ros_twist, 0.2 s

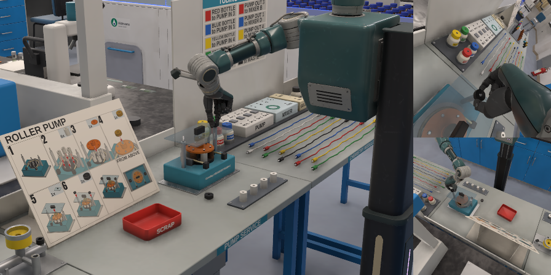R 545 -172 162, -1 -1 -100, 18 -98 1, 9, tips 15 30 124, 15 66 125, 6 43 68, -9 40 60, -21 39 54. Base. Camera -528 1342 768, 56 -76 -33, -81 -59 0

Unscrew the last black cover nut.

twist: {linear: {x: 0.000, y: 0.000, z: 0.000}, angular: {x: 0.00, y: 0.00, z: 0.15}}
gripper: {position: 0.000}
thumb: {thumb_x: 0.000, thumb_y: 0.000, thumb_z: 0.000}
index: {index_x: 0.000, index_y: 0.000, index_z: 0.000}
middle: {middle_x: 0.000, middle_y: 0.000, middle_z: -0.007}
ring: {ring_x: 0.000, ring_y: 0.002, ring_z: -0.008}
little: {little_x: -0.002, little_y: 0.003, little_z: -0.007}
cmd_vel: {linear: {x: 0.000, y: 0.000}, angular: {z: 0.00}}
